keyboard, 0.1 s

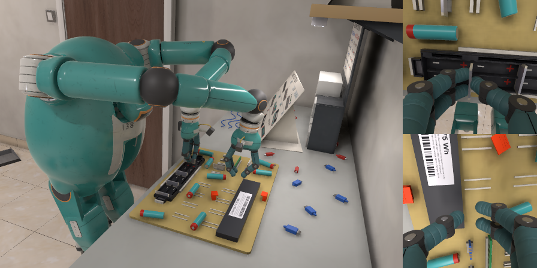R 148 481 864, -8 100 3, -93 -8 35, 13, tips 0 -16 145, 12 15 147, -12 15 146. L -11 501 982, 3 100 8, -35 8 -93, 0, tips 0 8 144, 12 -7 146, -12 -7 146. Base. Camera 550, 2 38 92, 100 -6 0

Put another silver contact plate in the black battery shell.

L> d1 f3
